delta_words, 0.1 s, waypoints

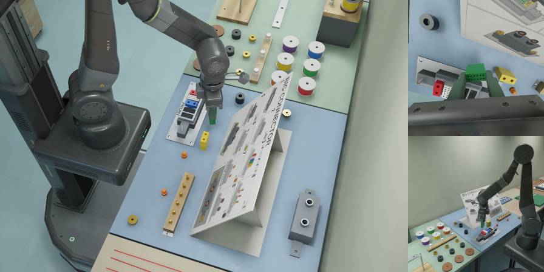R 23 1107 834, 0 100 0, 11 0 -99, 36. Base. Camera 1188, 0 83 56, 100 0 0

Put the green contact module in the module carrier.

R left 24 up 31 away 10 ccw 21 close 36 B500500499
